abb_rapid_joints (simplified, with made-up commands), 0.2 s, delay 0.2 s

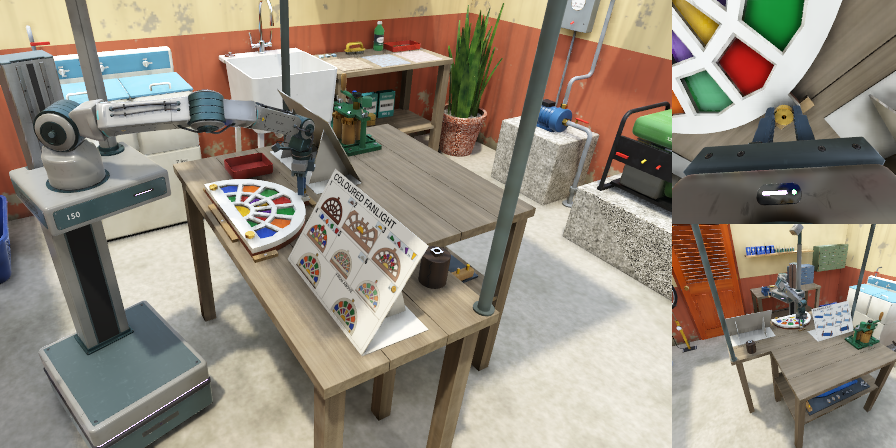R joints -45 81 54 59 -62 67 -123, 317 615 56, 1 -1 -100, -62 79 -1, 25. Torso joints 614. Base. Camera 1473 -387 870, -60 61 -53, 70 71 3
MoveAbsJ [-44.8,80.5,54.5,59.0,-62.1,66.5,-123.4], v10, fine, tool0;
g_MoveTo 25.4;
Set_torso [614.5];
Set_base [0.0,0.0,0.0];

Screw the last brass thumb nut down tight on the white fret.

MoveAbsJ [-46.5,78.4,49.1,59.2,-56.7,63.4,-74.9], v150, fine, tool0;
g_MoveTo 16.4;
